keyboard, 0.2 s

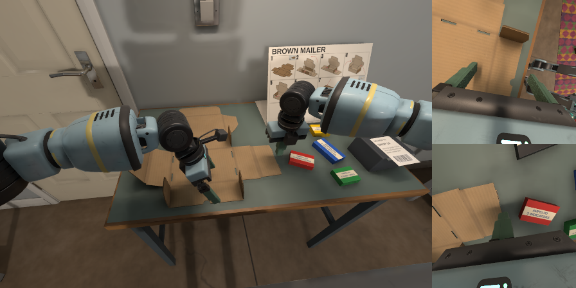R 217 461 396, 4 100 0, 99 -4 10, 0. L -9 449 273, 38 92 -3, 12 -9 -99, 110. Base. Head -6 47. Camera 504, 0 73 68, 100 0 0

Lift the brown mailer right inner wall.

R> d6 r1 L> d2 f3 s1 i1 e1
